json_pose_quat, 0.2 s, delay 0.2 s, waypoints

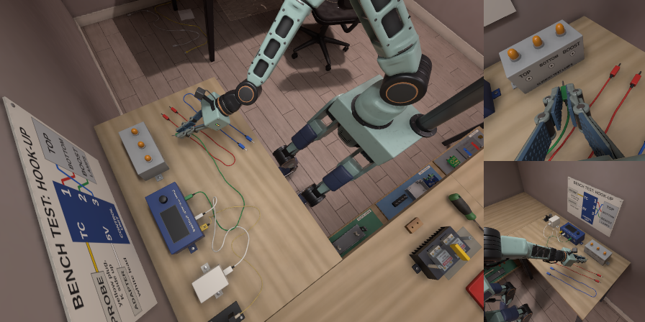R 613 -297 73, 72 -29 -63, -37 -93 1, 10. Camera 682 101 744, -26 -28 -93, -84 54 7
{"arm": {"position": [0.613, -0.297, 0.073], "rotation": [0.083, 0.887, -0.169, 0.421], "gripper": 0.010}}

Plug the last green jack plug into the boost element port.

{"arm": {"position": [0.610, -0.319, 0.073], "rotation": [0.045, 0.896, -0.096, 0.430], "gripper": 0.000}}
